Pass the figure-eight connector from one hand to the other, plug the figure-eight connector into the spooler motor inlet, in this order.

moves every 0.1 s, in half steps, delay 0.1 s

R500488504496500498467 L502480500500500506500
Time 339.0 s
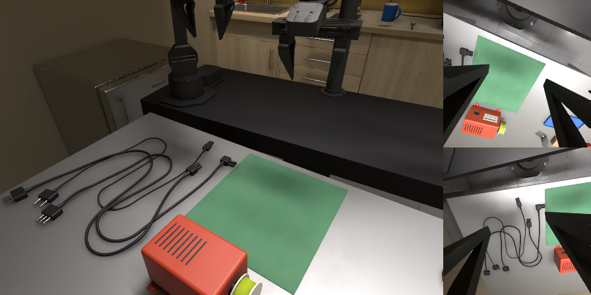C535 R491542419500600501584501446066 L542557389501600500584499446066

R496498504
R490514504492498500500
R486538504
R482556502488496498500
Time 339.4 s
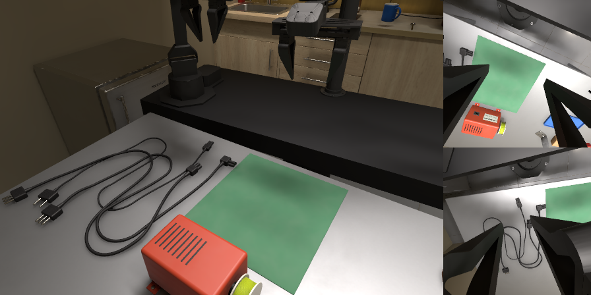C535 R491546418499600501585502447033 L542558389501600500584499446066

R484574500488496498500
R486594494492494498500
R490608490496494500500
R490616488498494500500
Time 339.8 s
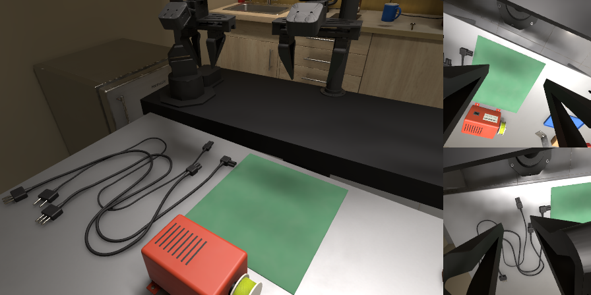C535 R489561417499600500586501449033 L542558389501600500584499446066

R488622484500494502500
R486628482500494502500
R484626480
R482622476498496500500
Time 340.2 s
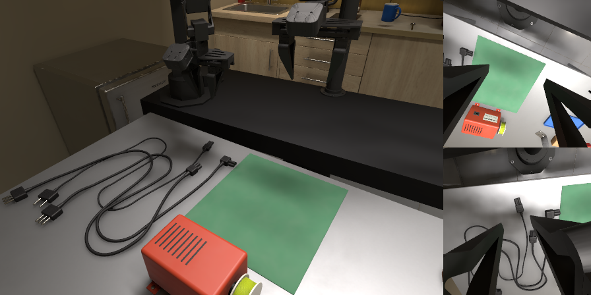C535 R488580415499600500588501452033 L542558389501600500584499446066

R480612472500496500500
R478600470500496500500
R480582474500496500500
R482562480
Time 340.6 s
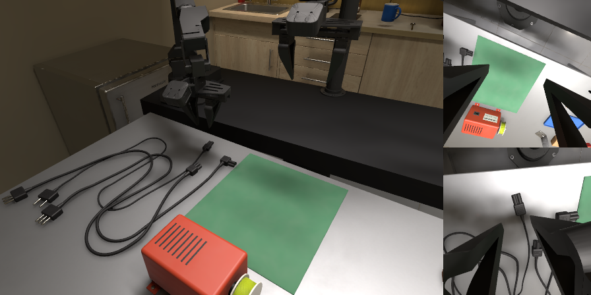C535 R485597411499600500589501455033 L542558389501600500584499446066

R488542486
hold
hold
R496504498
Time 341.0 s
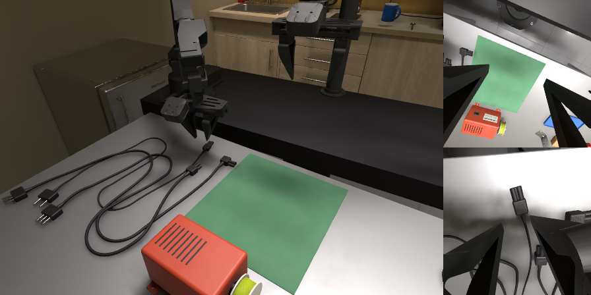C535 R483603409499600500589501455033 L542558389501600500584499446066

hold
R498502492498500500500
R500502482496500500500
R502510474494498500500
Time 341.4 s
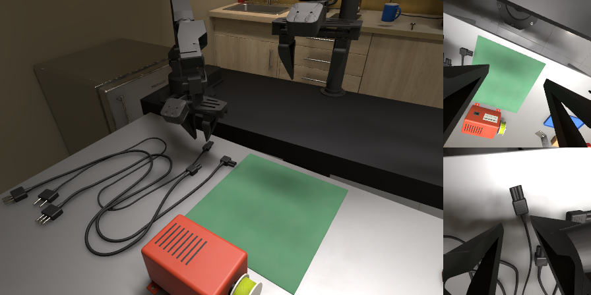C535 R483604409499600500589501455033 L542558389501600500584499446066

R504518466
R504526466
R504528470496498500500
R504522474
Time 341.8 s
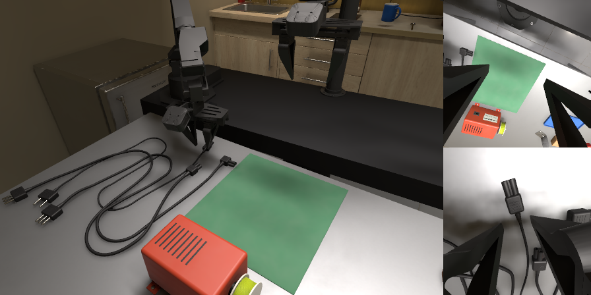C535 R484609406498600499590501456033 L542558389501600500584499446066

R504516476496498502500
hold
R502500484
R504496486
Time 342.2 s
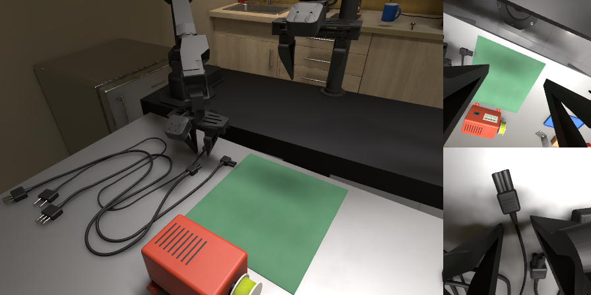C535 R484612404498600499590502457033 L542558389501600500584499446066

hold
R504492488
R506492492498500498500
R508490496500502498500
R508490498
R508490500502502498500
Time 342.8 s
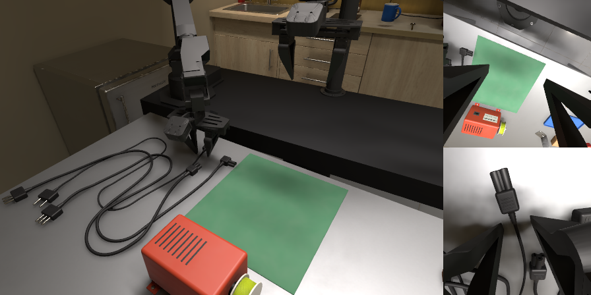C535 R484612404498600499590502456033 L542558389501600500584499446066

R508490498
hold
hold
hold
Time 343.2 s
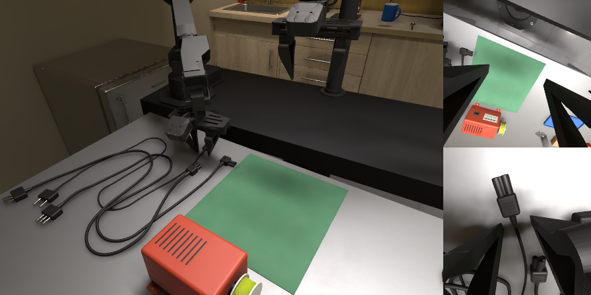C535 R484612405498600501590502456033 L542558389501600500584499446066

R504492492498500498467
hold
hold
hold
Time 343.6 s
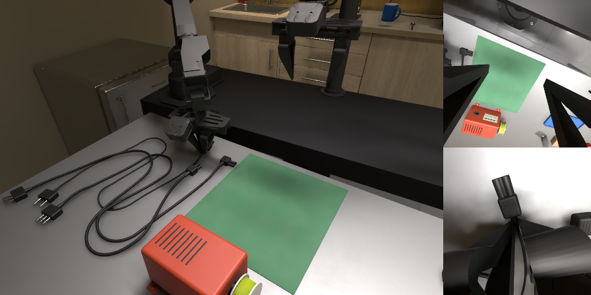C535 R485612405498600501590502456005 L542558389501600500584499446066

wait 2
R504466486494508494500 L498480494498502514500
R504438480490516486500 L490484486496504524500
R504408474488526478500 L484484480492506538500
R502382470484534470500 L482472476490510550500
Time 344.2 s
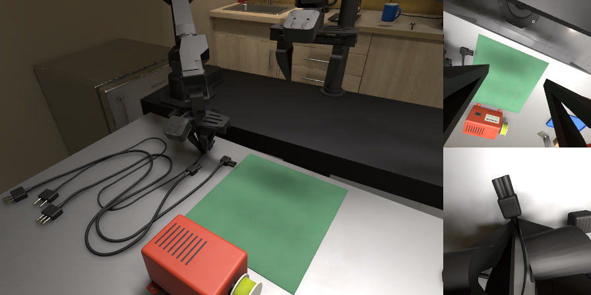C535 R485611405501600502588500452005 L541561389499600499584500445066

R502372468484538466500 L482466472488512556500
R502382468488538464500 L480466472488514558500
R504404470496538462500 L480466472486514558500
R504422470502536462500 L478466472486516558500
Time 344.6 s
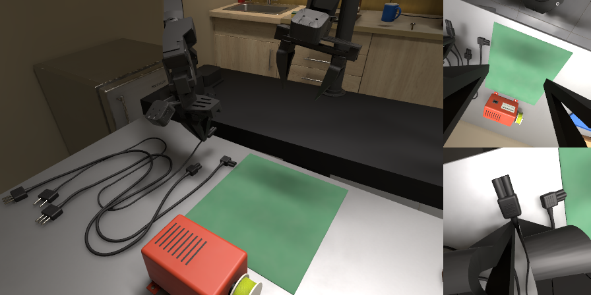C535 R486599402518598499576486436005 L537563385475597494578516439066

R504434472506536462500 L478464472486516558500
R502444472508534462500 L478462472486518558500
R502448474510534460500 L476464472484518556500
R502450472512532458500 L474464472484518556500
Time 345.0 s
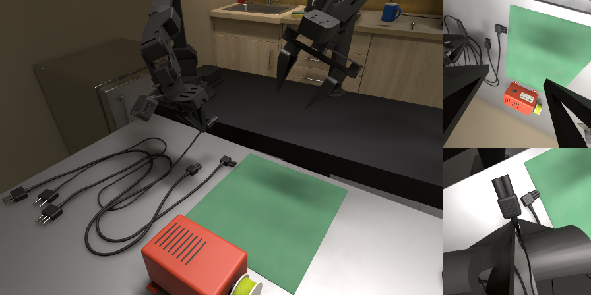C535 R486591399536593499558476422005 L532564382450586491566531431066

R504446472512530458500 L472468474484518554500
R506446470512528456500 L470470474484518554500
R504446472512526456500 L468472474482520554500
R504448472512524456500 L466474474482520552500
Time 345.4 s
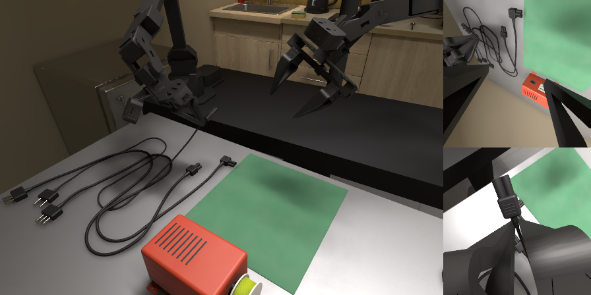C535 R487585395556583498539472412005 L527565378430571490550539423066

R502450472514522454500 L462476476482520552500
R504450472514520454500 L460476478484520552500
R502452470516518454500 L456484480484520550500
R502454472516516452500 L454498480484520546500
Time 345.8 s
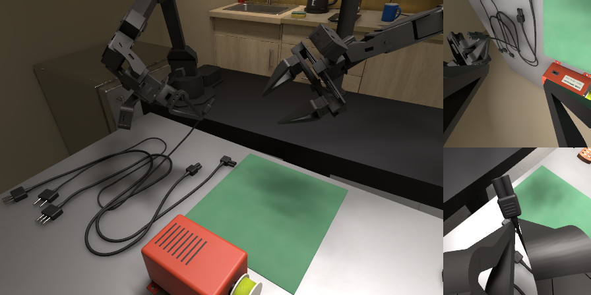C535 R488579392573568498522473406005 L521564375413550493530542414066

R502456472516514452500 L452508482486518544500
R504456474516512452500 L450510482486520544500
R504458474516510452500 L450506482488520544500
R502460474516510450500 L450504484488520546500
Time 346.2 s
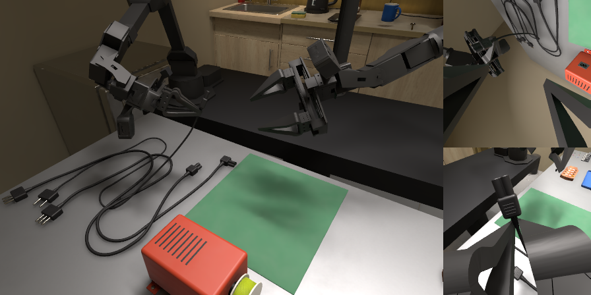C535 R488574388587548498509480402005 L513566372404528500512540409066

R500464474516508450500 L450498486488520548500
R500466474516506450500 L450490486488518550500
R500468474514504450500 L452482486490518552500
R500470476514502450500 L454476488490518552500
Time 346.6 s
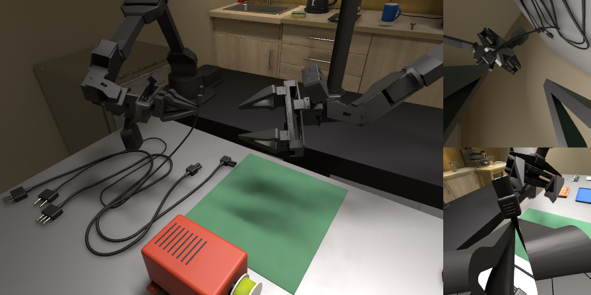C535 R489571385597525498500489401005 L506569371401506509493535407066

R502472476514502450500 L458472490490518552500
R504472476514500450500 L464470494490516552500
R504474476512498450500 L470468498490516554500
R504474476510496450500 L476468502490516552500
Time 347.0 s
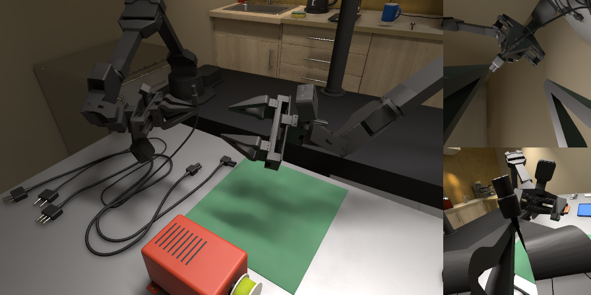C535 R489569382600499498498499400005 L500567370404481519476527407066

R504476476508496452500 L482468504492516548500
R502476478504496458500 L486470502492514544500
R502480484502496466500 L490472502494510536500
R502480488500496474500 L492474500496506530500
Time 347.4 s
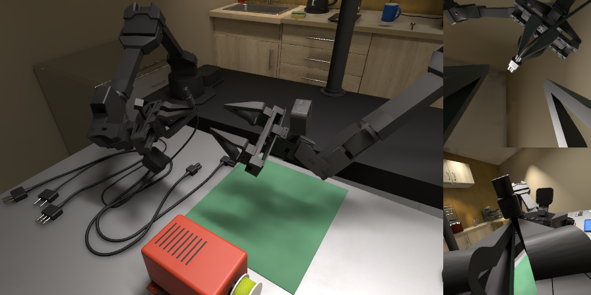C535 R489567378597475499500506400005 L497565371412461528464516408066

R502482494498496482500 L496476500496504520500
R500484496
hold
hold
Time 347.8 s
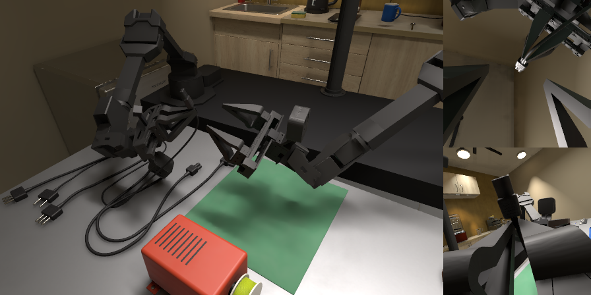C535 R489567377594467500502507400005 L496565371416454531460512409066

L494474502500500506500
L486472506500502504500
L476466508500504502500
L468462510
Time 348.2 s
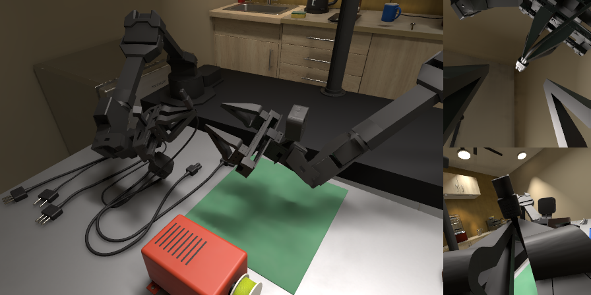C535 R489567377594466500502507400005 L495564371417454531460512409066

L466460512498506502500
L464458512496504504472
L464458512498504504500
L462458514498504504500
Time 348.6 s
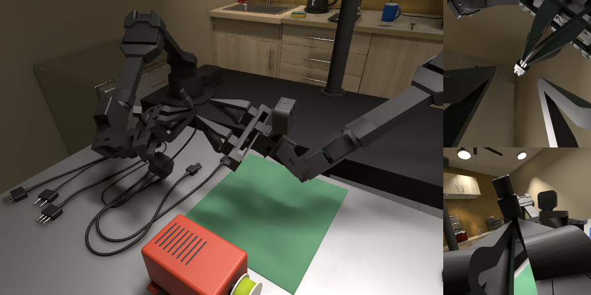C535 R489567377594466500502507400005 L490561372417455533458512410039

L466460516
L470462516
L476466514
L482470512
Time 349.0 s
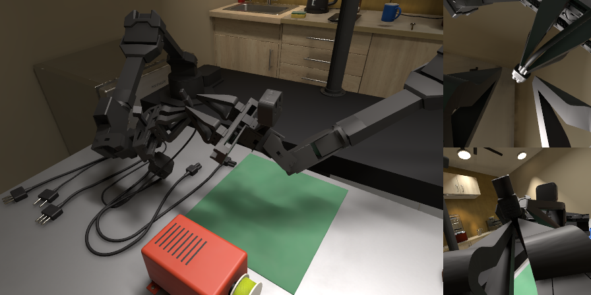C535 R489567377594466500502507400005 L484558374417455534457512411038

L488474508
hold
hold
hold
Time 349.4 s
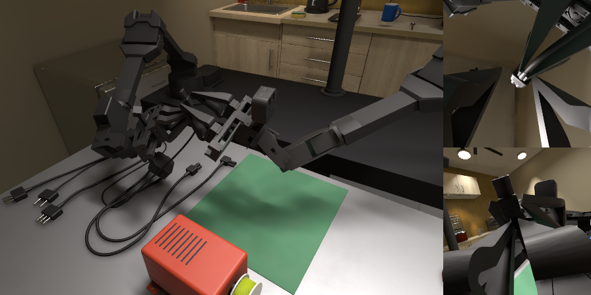C535 R489567377594466500502507400005 L482557375417455534457511411038

L500480498496500504500
L500482494494498504500
L500484492492498504500
L500484488
hold
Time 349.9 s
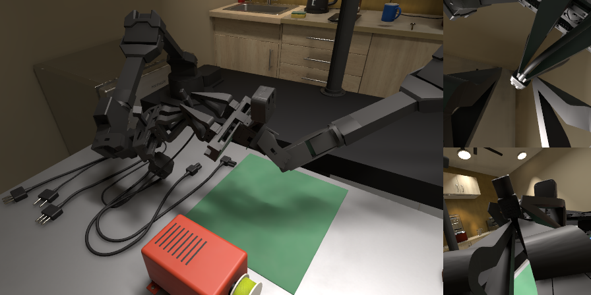C535 R489567377594466500502507400005 L482558375417456535457510410038

L500480492496498504500
hold
L502478496
hold
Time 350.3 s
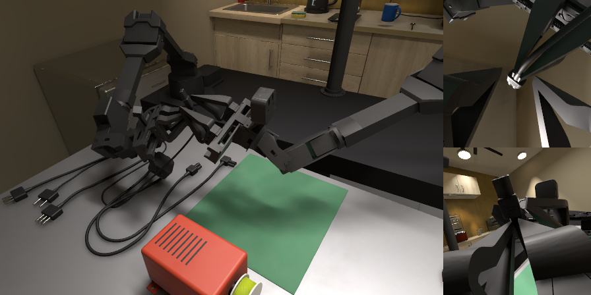C535 R489567377594466500502507400005 L482559374417457535457508410038

hold
L502476496500498504462
hold
hold
hold
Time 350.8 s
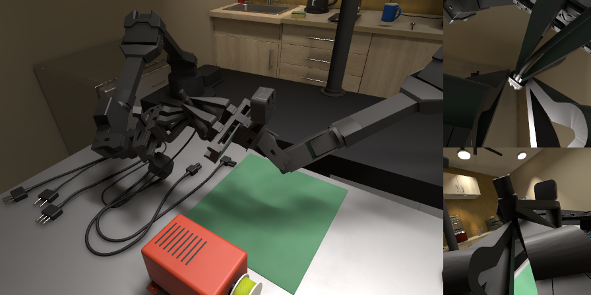C535 R489567377594466500502507400005 L482559374417457536457508410021

hold
hold
R502484500496500498510
R502484500496500498505
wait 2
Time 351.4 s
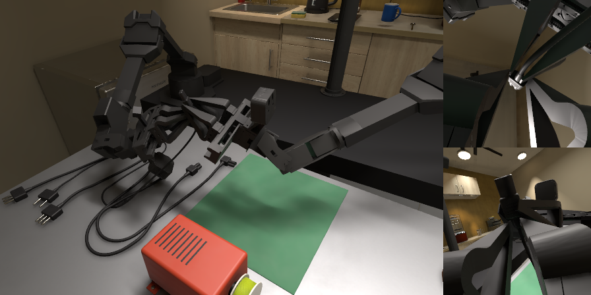C535 R489567377594466500502507400010 L482559374417457535458508410021

R494488500
R480496500496500500500
R462496506 L506474500500500500500
R444490516 L512472504504500492500
R434474531494502500523 L520468504506498482500
R428450543490502498500 L530454498510494472500
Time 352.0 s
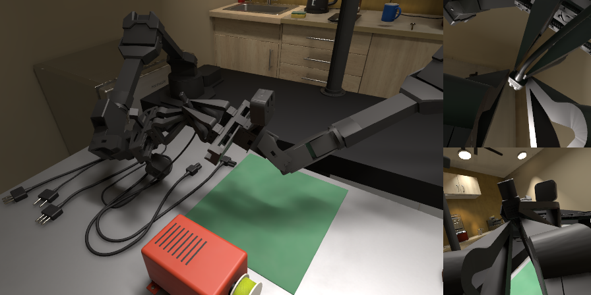C535 R487569378594467500503508400010 L482561375416460535458510410021

R420432549 L536454500510492466500
R438418559 L538446498512488466500
R455420562 L538446494510486466500
R462426558 L534456488512484468500
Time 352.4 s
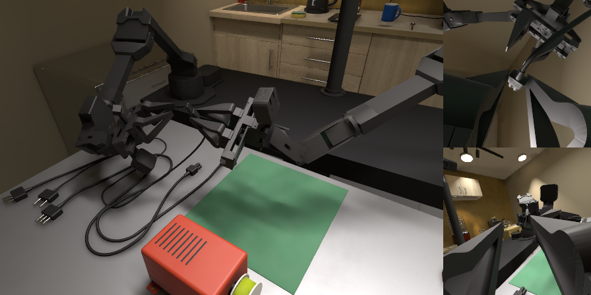C535 R477567384594465499502508400033 L485565373407477529466524409020

R468434550 L532464486512484468500
R474440540 L530470484512482468500
R482446530 L528476482512480470500
R490452522 L526478480512478470500
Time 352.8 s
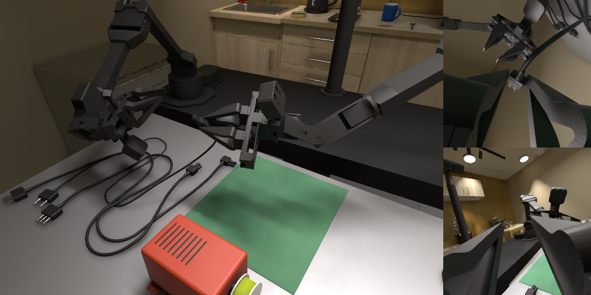C535 R471563390594465500503508400033 L489570370402499520481537409020

L526484476512478472500
L524488472512476472500
L520494470512474472500
L516498468510472472500
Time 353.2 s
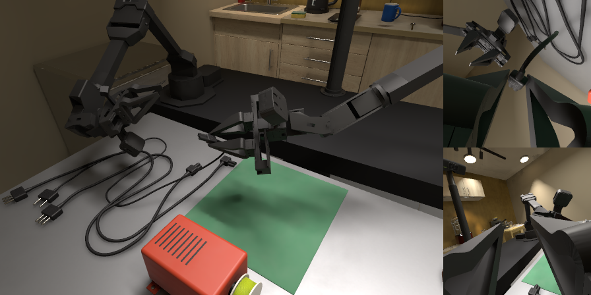C535 R470562392594465500502508400033 L492577366402519508502546411020

L512502466510470472500
L508504460510468474500
L502504458510466476500
L500514456510464478500
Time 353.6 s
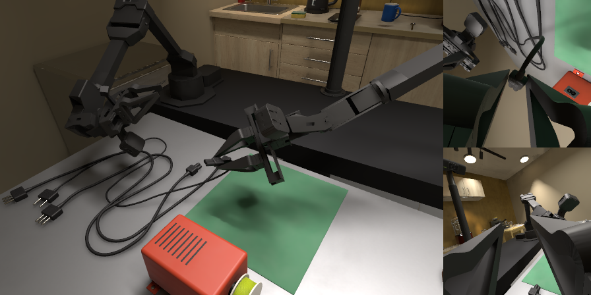C535 R470562392594465500502508400033 L495586360408539494526549417020

L498532454508462476500
L494546450508460476500
L490548446506462478500
L484542442506464484500
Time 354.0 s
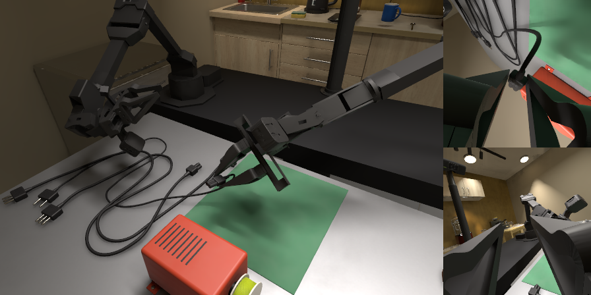C535 R470562392594465500502508400033 L496593353418553479549548427020

L480532444504468490500
L476522446504472496500
L476508456502480500500
L482496470500488502500
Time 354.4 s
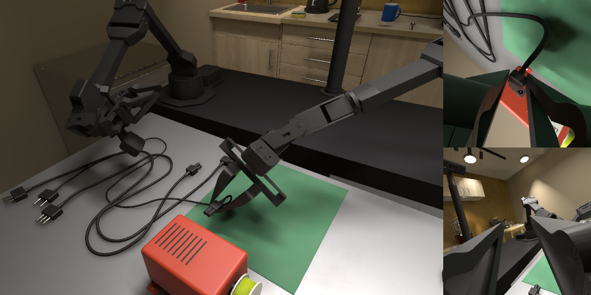C535 R470562392594465500502508400033 L494602345428561467566544439020

hold
hold
hold
hold
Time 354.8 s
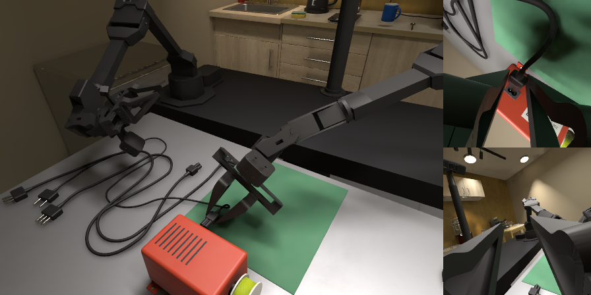C535 R470562392594465500502508400033 L492604342430562463569544442020

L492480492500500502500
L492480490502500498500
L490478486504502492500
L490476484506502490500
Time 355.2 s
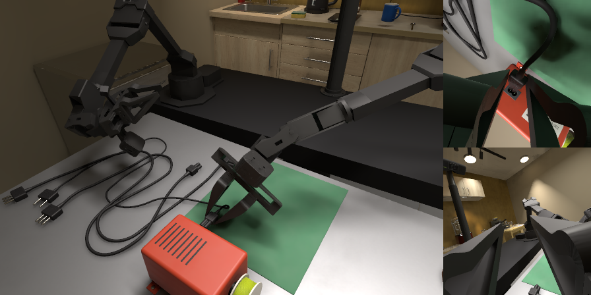C535 R470562392594465500502508400033 L492604341431563464569543442020

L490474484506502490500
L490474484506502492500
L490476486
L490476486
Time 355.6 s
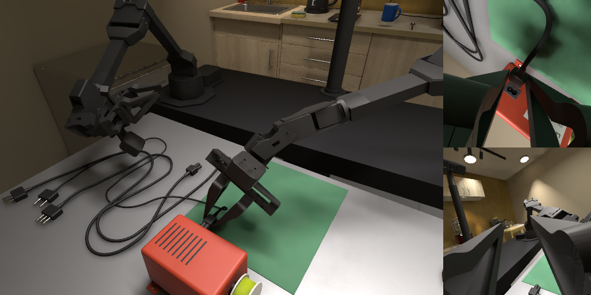C535 R470562392594465500502508400033 L491603340436569467571539442020

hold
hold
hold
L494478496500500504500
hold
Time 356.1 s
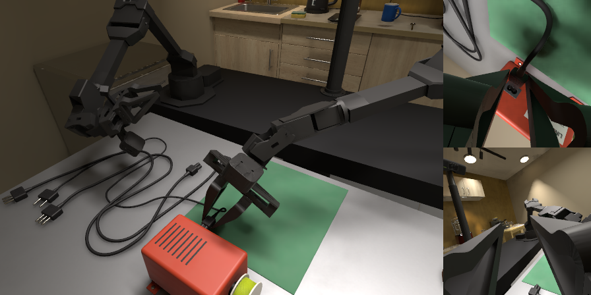C535 R470562392594465500502508400033 L491603339436570468572539442020

hold
L494476492
L494472488
L494470486
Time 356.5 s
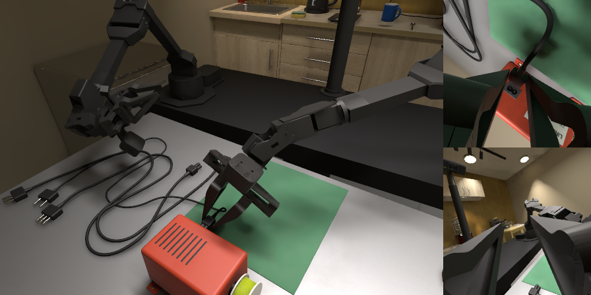C535 R470562392594465500502508400033 L491603339436570469572539442020

L494470486
hold
hold
hold
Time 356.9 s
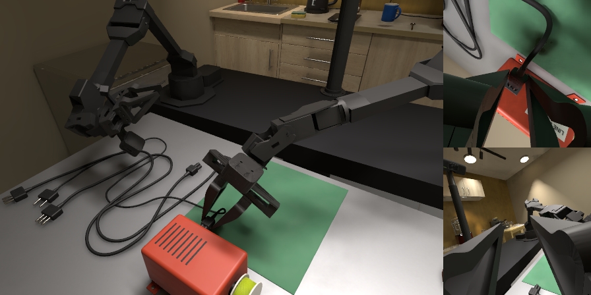C535 R470562392594465500502508400033 L491602338436570468572539442020

hold
L492478492
hold
L490478490
L490478488
L492476480
